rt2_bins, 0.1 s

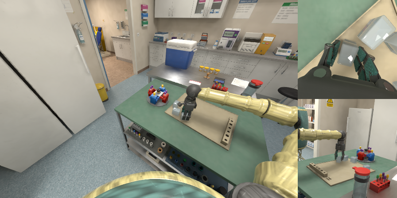R 583 -401 49, -1 0 -100, 94 -35 -1, 51. Base. Head -12 40. Camera 134 -19 646, 75 -15 -64, -20 -98 0

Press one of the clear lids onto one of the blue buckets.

0 128 128 128 128 128 128 138 128 128 128 128 128
